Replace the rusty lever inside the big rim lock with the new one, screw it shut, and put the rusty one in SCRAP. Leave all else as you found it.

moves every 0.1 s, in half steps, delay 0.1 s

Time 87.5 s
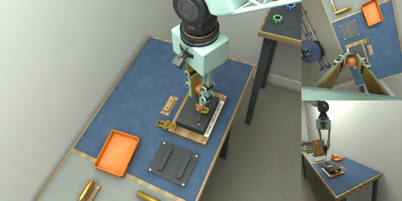C555 R508689385500600500445500584032e591549323

R500510500500452500500
R502502499500426500500
R500502500500416500500
R500502500499414498500
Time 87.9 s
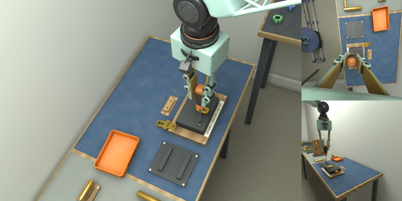C555 R508690386500600500414500552032e591549323

R500502500500414500500
R500502500500414500500
R500502500500416500500
R499502498500416500500
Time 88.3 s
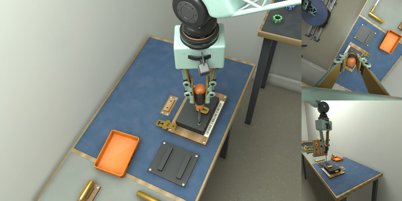C555 R508690386500600500400500492032e591549323

R499502498500416500500
R500502500500414500500
R500502500499414498500
R500502500498416501500
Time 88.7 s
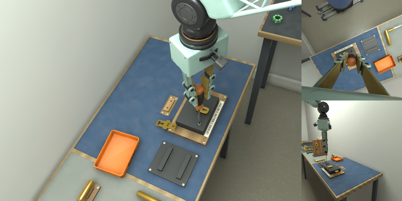C555 R508689385501600501423501436032e590549322

R500502500498416501500
R500502500498416501500
R500502500499416498500
R500502500500414500500
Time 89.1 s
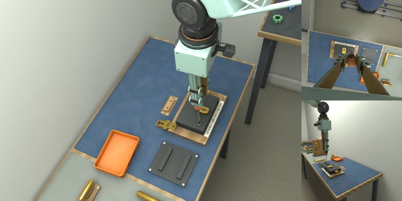C555 R508689386501600501474501404032e591549322

R500502500498414501500
R500502500497416499500
R500502500497416499500
R501502497500416500500
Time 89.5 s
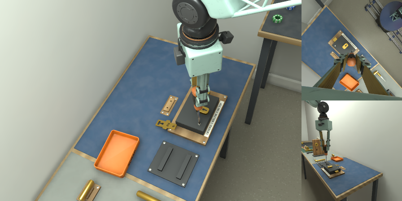C555 R508689386500600501534501406032e591549322

R501502497500414500500
R500502500499416498500
R500502500497416499500
R500502500497416499500
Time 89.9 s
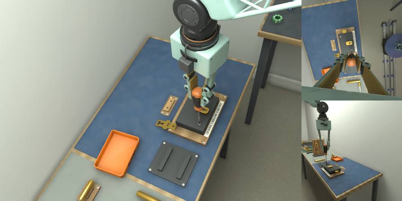C555 R508689386500600501582501443032e591549322

R502502499498416501500
R500502500499414498500
R500502500499414498500
R500502500499416498500
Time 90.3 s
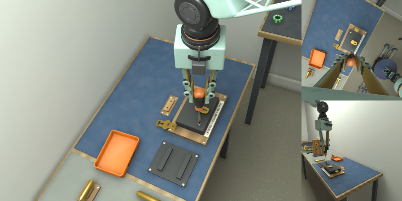C555 R508689386499600501600501501032e592549322

R500502500499416498500
R500502500499416498500
R500502500500420500500
R502502499500446500500
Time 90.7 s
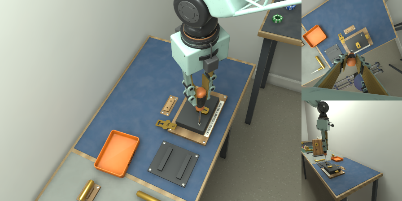C555 R508689386499600500582501557032e592549322

hold
hold
R500502500500500500500
hold
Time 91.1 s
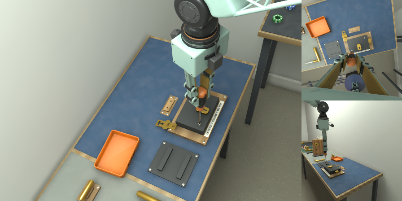C555 R508689385499600500576501565032e592549322

hold
R500494500499516498500
R500488500500536500500
R500486500500558500500
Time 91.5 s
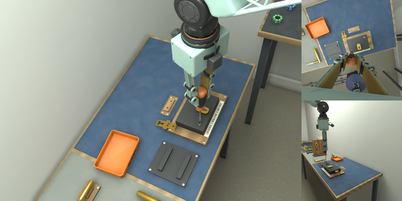C555 R508688385499600500583501556032e592548322

R500492500500572500500
R500500500500580500500
R500500500500582500500
R500500500500582500500
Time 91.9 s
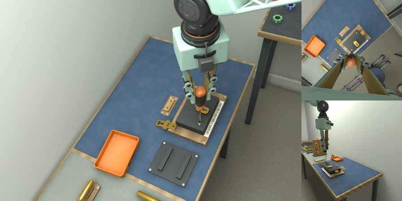C555 R508688385499600501600501504032e592548322

R500500500500582500500
R500500500500584500500
R500498500500582500500
R500498500500582500500
